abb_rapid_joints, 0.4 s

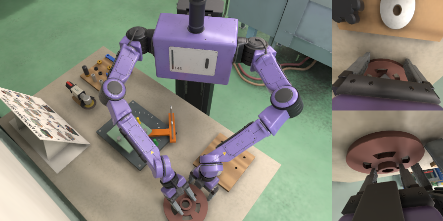R joints 90 12 63 67 99 30 -14, 646 52 851, 36 53 -77, -82 57 0, 64. L joints 100 26 56 86 -64 -62 37, 567 103 836, 13 -11 -99, 58 82 -1, 94. Torso joints 742. Base. Camera 957 75 1965, -55 -14 -82, -18 98 -4
T_ROB_R: MoveAbsJ [90.3,12.0,62.8,66.8,98.9,29.8,-13.8], vmax, fine, tool0;
T_ROB_R: g_MoveTo 64.0;
T_ROB_L: MoveAbsJ [100.5,25.8,56.5,85.8,-63.7,-62.0,37.2], vmax, fine, tool0;
T_ROB_L: g_MoveTo 94.0;
Set_torso [741.8];
Set_base [0.0,0.0,0.0];

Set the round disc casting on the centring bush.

T_ROB_R: MoveAbsJ [90.3,12.0,62.8,66.8,98.8,29.7,-13.8], vmax, fine, tool0;
T_ROB_R: g_MoveTo 24.0;
T_ROB_L: MoveAbsJ [100.4,25.6,56.5,85.5,-63.7,-61.9,37.2], vmax, fine, tool0;
Set_base [0.1,0.0,0.0];
